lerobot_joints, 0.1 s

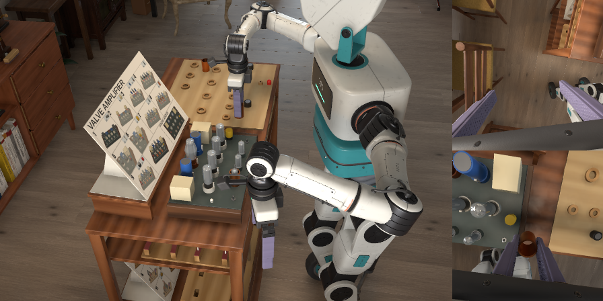R joints 90 57 -80 125 96 -99 86, 363 -223 151, 0 -1 -100, -30 -95 1, 32. L joints 122 76 -101 99 -79 109 -156, 400 441 248, 0 0 -100, 0 -100 0, 128. Torso joints 397. Base. Camera 546 1246 1233, -7 -76 -65, -99 12 -4
{"right_j1.pos": 89.8, "right_j2.pos": 56.8, "right_j3.pos": -79.6, "right_j4.pos": 125.1, "right_j5.pos": 95.6, "right_j6.pos": -98.9, "right_j7.pos": 86.2, "right_grip.pos": 25, "left_j1.pos": 121.6, "left_j2.pos": 75.9, "left_j3.pos": -100.8, "left_j4.pos": 98.6, "left_j5.pos": -79.2, "left_j6.pos": 108.5, "left_j7.pos": -156.1, "left_grip.pos": 100, "t1.pos": 397.0, "forward.pos": 0.0, "left.pos": 0.0, "turn_left.pos": 0.0}

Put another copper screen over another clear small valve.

{"right_j1.pos": 92.0, "right_j2.pos": 46.2, "right_j3.pos": -79.8, "right_j4.pos": 121.2, "right_j5.pos": 97.1, "right_j6.pos": -99.3, "right_j7.pos": 93.2, "right_grip.pos": 17, "left_j1.pos": 121.6, "left_j2.pos": 76.0, "left_j3.pos": -100.8, "left_j4.pos": 98.7, "left_j5.pos": -79.2, "left_j6.pos": 108.4, "left_j7.pos": -156.2, "left_grip.pos": 100, "t1.pos": 397.8, "forward.pos": 0.0, "left.pos": 0.0, "turn_left.pos": 0.0}
